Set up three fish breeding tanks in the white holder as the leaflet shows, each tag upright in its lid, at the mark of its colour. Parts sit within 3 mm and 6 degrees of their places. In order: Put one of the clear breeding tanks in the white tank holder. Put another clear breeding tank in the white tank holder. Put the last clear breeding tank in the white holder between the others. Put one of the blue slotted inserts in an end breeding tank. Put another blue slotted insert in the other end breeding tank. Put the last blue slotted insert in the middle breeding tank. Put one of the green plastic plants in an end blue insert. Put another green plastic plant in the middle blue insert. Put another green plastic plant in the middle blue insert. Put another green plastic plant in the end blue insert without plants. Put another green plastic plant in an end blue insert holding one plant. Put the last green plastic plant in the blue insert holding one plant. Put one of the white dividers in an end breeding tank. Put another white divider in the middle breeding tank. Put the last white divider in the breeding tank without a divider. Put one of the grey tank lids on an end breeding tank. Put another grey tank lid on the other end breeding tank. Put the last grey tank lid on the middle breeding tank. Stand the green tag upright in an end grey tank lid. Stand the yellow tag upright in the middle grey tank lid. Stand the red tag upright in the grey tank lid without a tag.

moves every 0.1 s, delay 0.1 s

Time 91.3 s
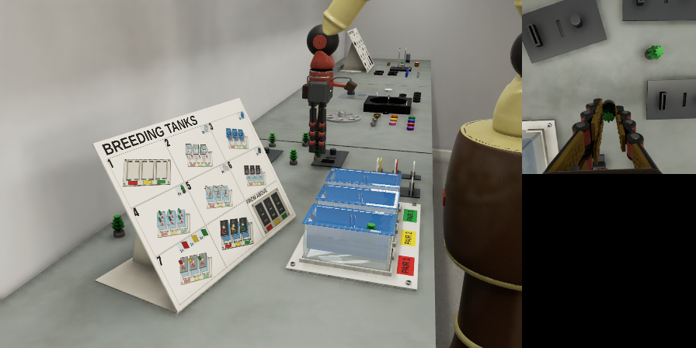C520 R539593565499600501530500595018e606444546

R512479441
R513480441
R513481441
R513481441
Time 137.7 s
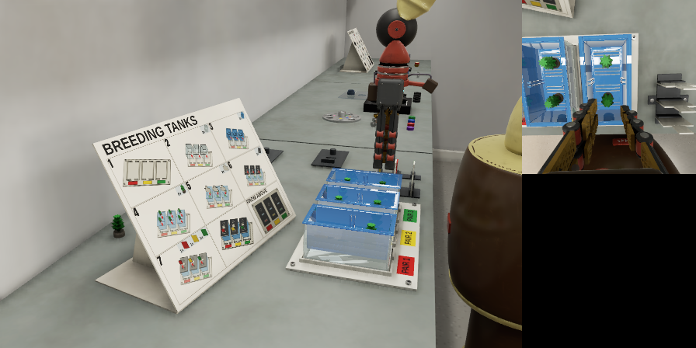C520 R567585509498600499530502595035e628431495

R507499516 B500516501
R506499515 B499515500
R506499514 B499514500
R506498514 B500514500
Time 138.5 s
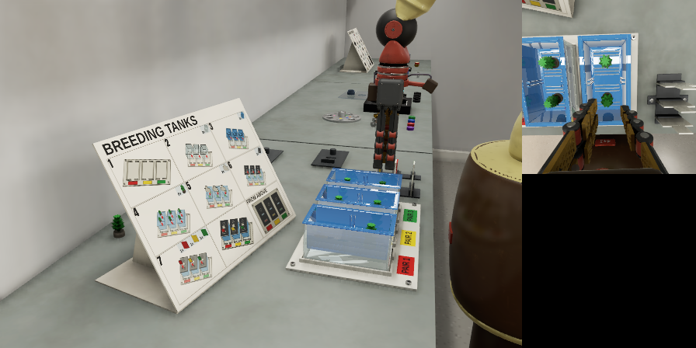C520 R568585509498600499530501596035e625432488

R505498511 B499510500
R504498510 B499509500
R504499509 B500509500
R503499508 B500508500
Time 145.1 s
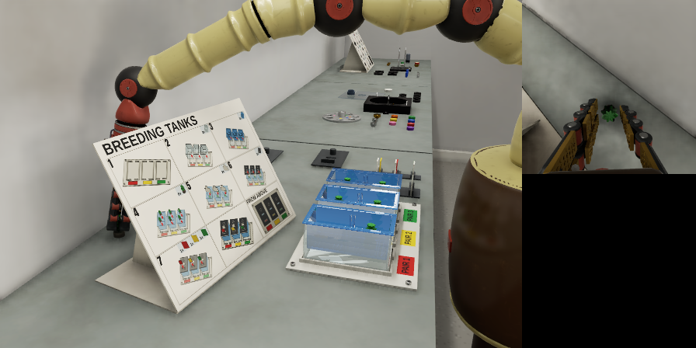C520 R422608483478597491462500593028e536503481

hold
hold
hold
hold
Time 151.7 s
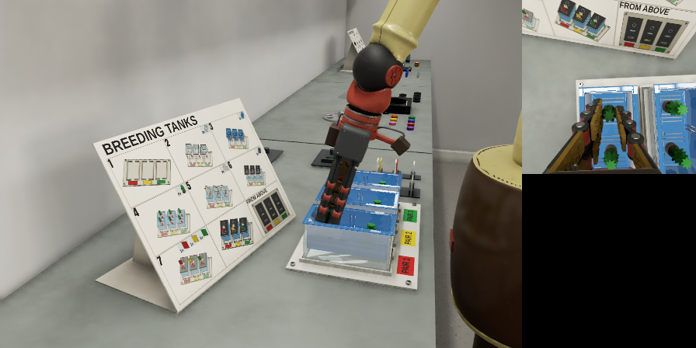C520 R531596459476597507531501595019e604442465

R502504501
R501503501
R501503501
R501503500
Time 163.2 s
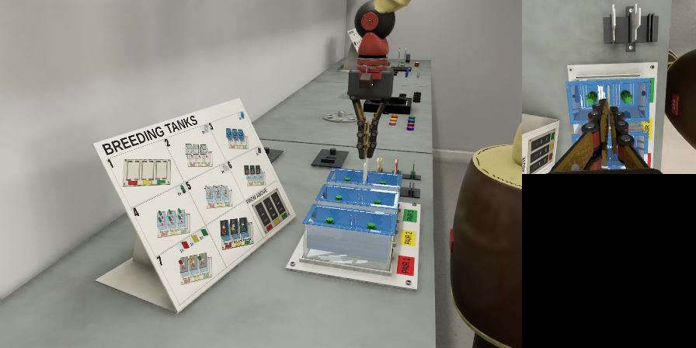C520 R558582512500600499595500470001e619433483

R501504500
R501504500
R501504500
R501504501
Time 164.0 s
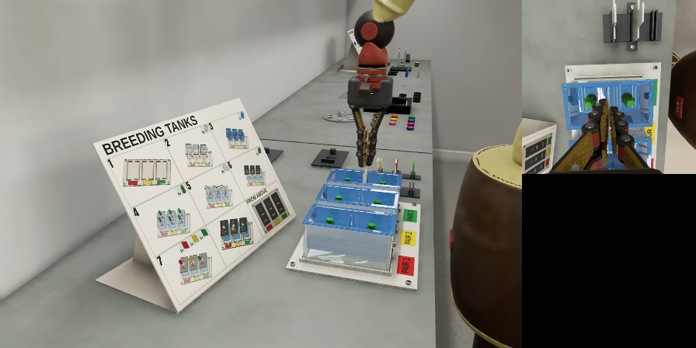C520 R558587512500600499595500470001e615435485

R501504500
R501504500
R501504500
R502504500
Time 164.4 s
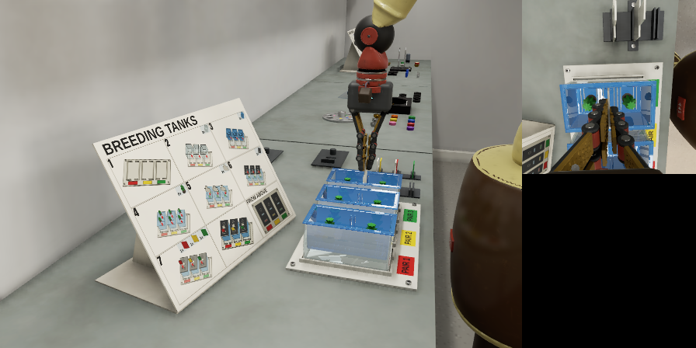C520 R558589512500600499595500470001e613436485

R502504500
R502504500
R501504500
R501503501
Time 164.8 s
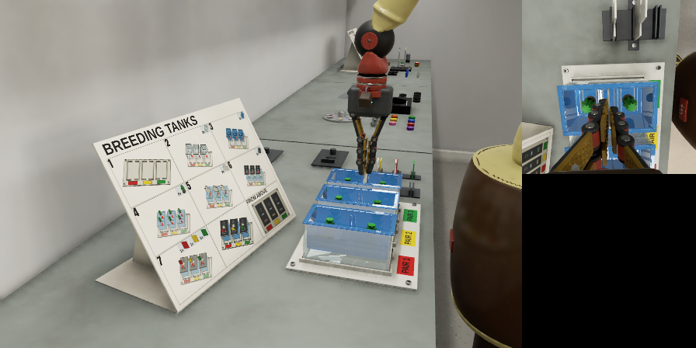C520 R558591512500600499595500470001e612437486

hold
R501499500
hold
hold
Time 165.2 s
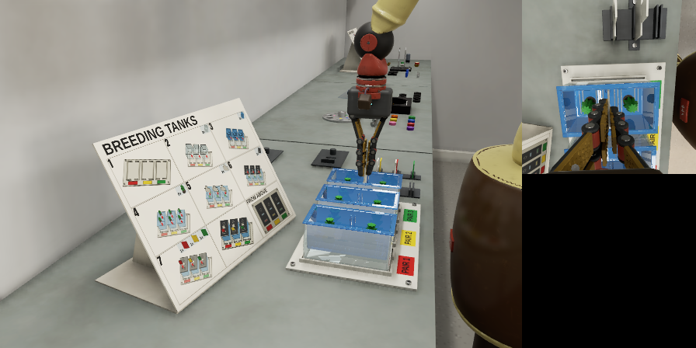C520 R558592512500600499595500470001e611437486

hold
hold
hold
R502499500500500500510
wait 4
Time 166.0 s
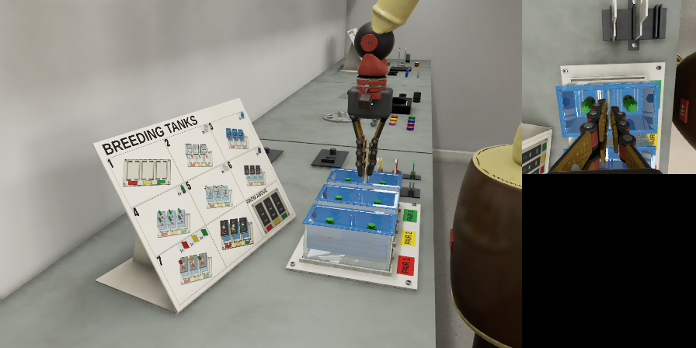C520 R558592512500600499595500470012e611437486

hold
hold
hold
R501484501
R502470502
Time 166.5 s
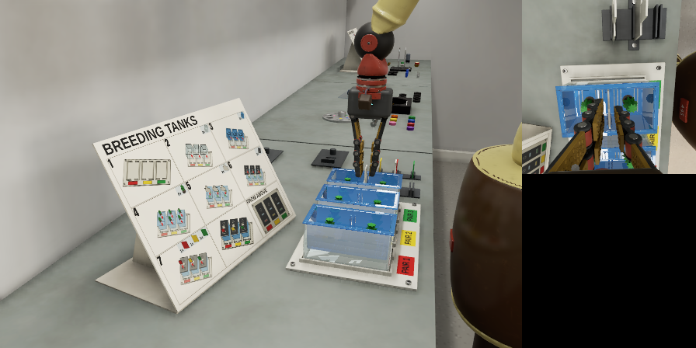C520 R558590512500600499595500470016e613436486

R508465509
R516470517
R525478530500500500500
R534488540
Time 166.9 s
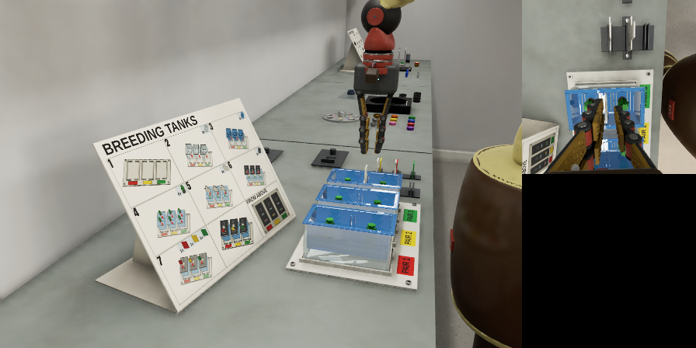C520 R564577519499600499595501470016e624431483

R539497545
R539504545
R535514540
R529521533
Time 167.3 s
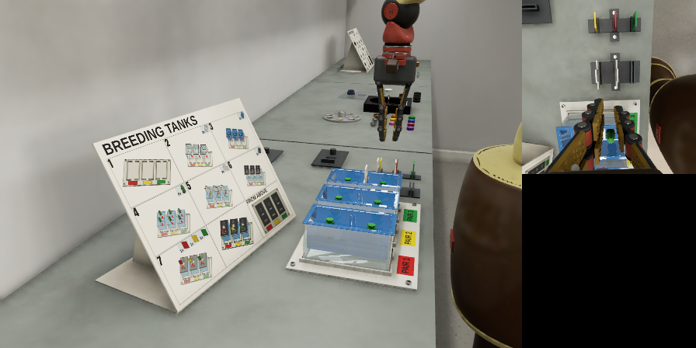C520 R579579538499600499595501470016e626432489

R520524521502500499500
R510522510
R504513502
hold
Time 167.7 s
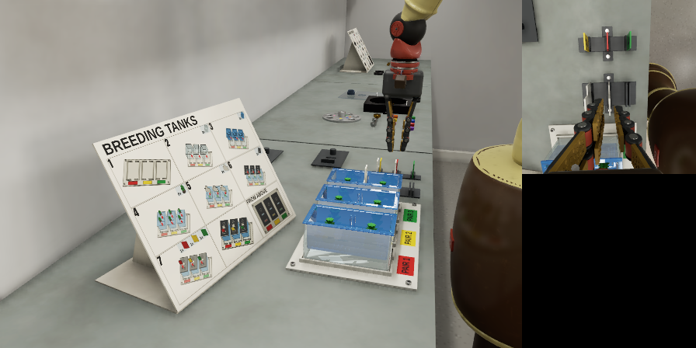C520 R584588545499600499595500470016e623435496

R501499498
hold
hold
hold
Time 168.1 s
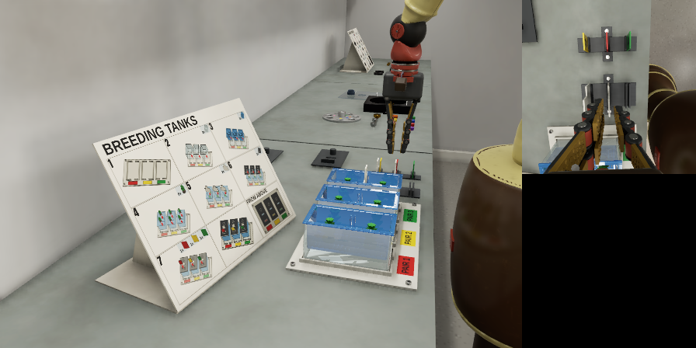C520 R584588545500600500595500470016e623435496

hold
R500499499
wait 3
R501505500
R501513500500501500500
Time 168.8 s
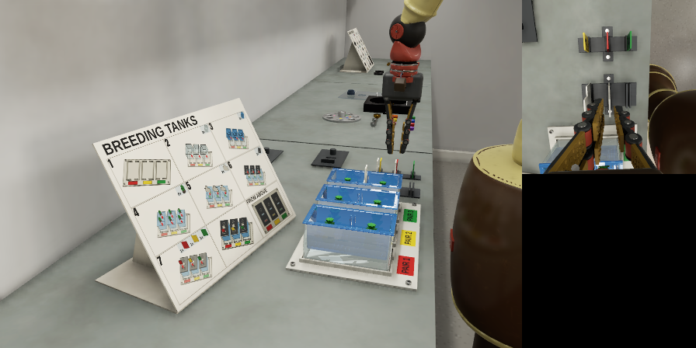C520 R584589545500600500595500470016e622436497

R501518499
R501519499
R501516499
R501512499
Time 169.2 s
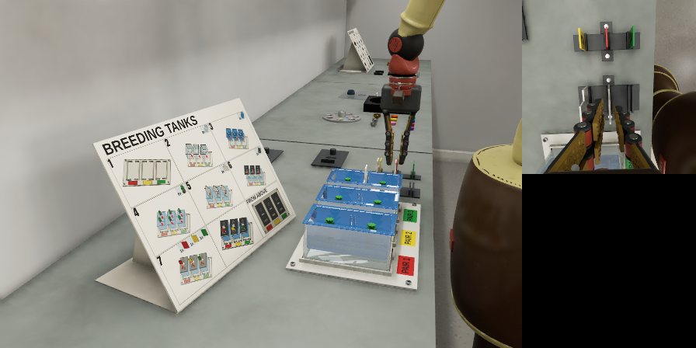C520 R584598545500600500595500469016e618440502

R501505499
hold
hold
hold
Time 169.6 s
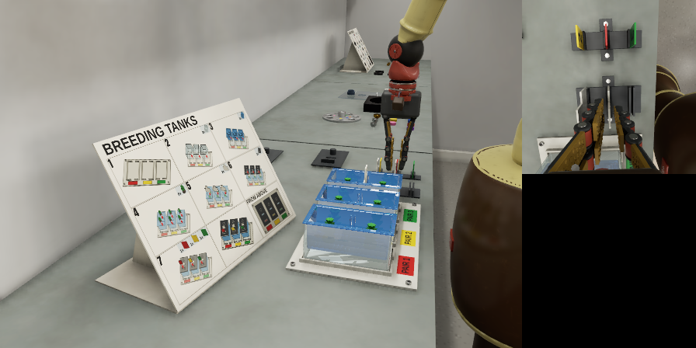C520 R584599544500600500595500469016e617440503

R500499500500500500484
hold
hold
hold
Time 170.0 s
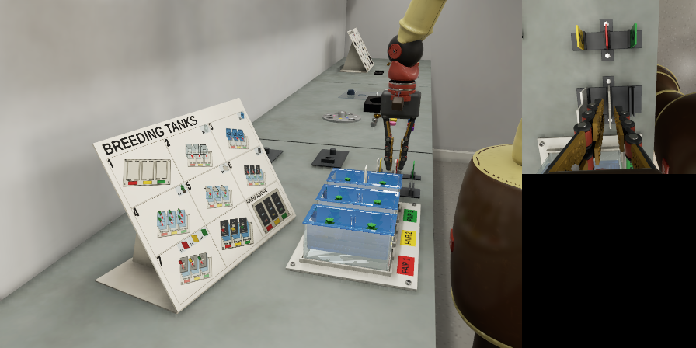C520 R584600545500600500595500469014e617440503

hold
hold
hold
hold
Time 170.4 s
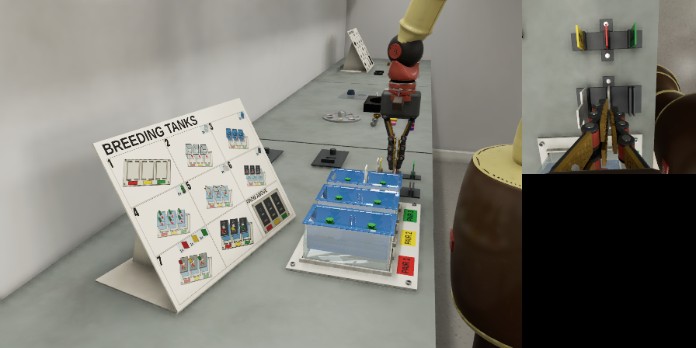C520 R584600545500600500595500469002e617440503

R501498499
hold
hold
R501499499
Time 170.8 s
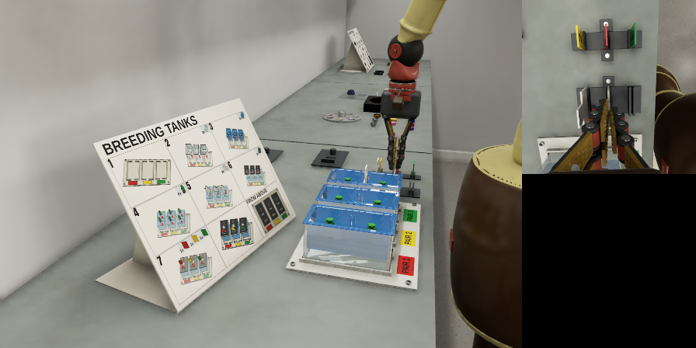C520 R584600545500600500595500469001e617440503

hold
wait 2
R501483499
R500468498
R496456491
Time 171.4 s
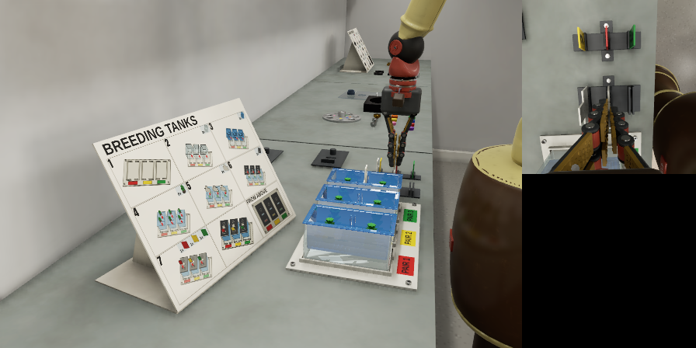C520 R584593545499600500595501469001e621437499

R490453481
R481457469
R474465458
R470474452
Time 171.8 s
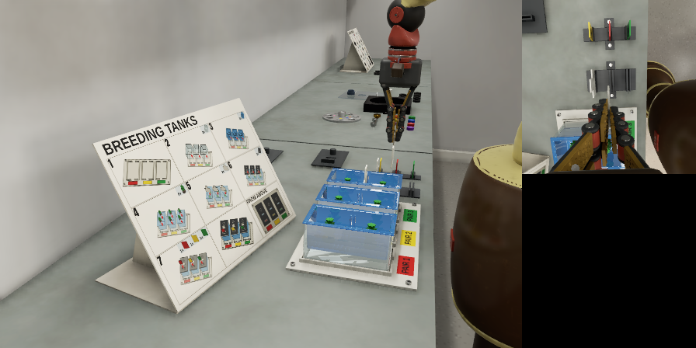C520 R577576532500600502595501469001e629430483

R468481449
R468486448
R468489448
R468493447
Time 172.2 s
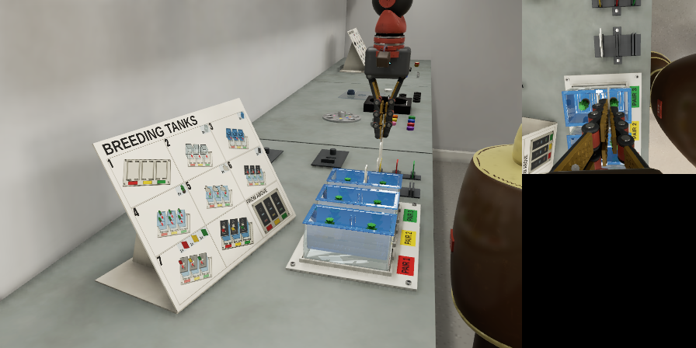C520 R563569510500600502595500469001e631428476

R468497447498499501500
R471503451
R475510459
R484516473
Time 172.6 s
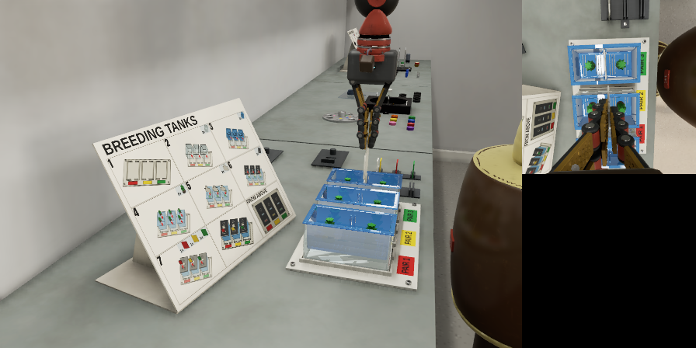C520 R551571488500600501595500470001e624429474

R492518486
R499513495
R501507499
R502503500
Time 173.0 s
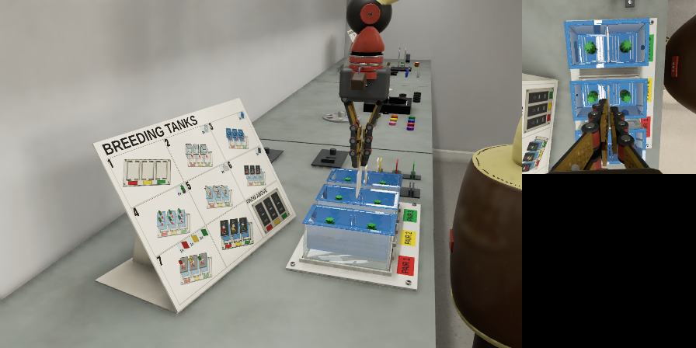C520 R549577484500600500595500470001e619431475

R501503500
hold
hold
hold
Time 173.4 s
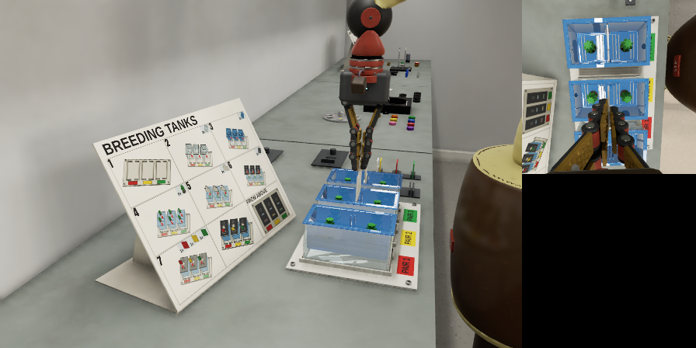C520 R548578484500600500595500470001e618432475

hold
hold
R502498501
R503498502
hold
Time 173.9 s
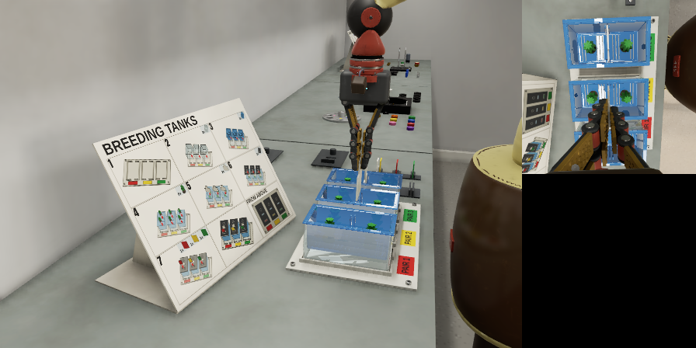C520 R549578485500600500595500470001e618431475

hold
hold
R501499500
R501500499
R501501499
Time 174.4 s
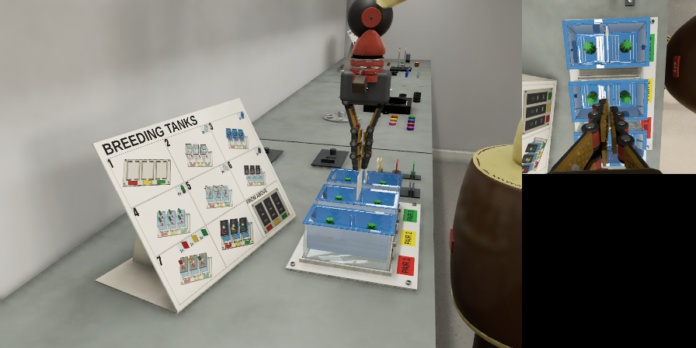C520 R549578484500600500595500470001e618431475

R501502500
R501503501
R501504501
R501505501
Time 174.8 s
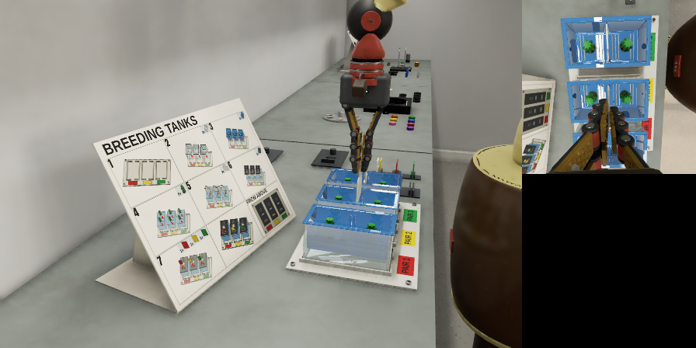C520 R549580484500600500595500470001e617432475

R501504500501500500500
R501504500
R501504501
R502504501
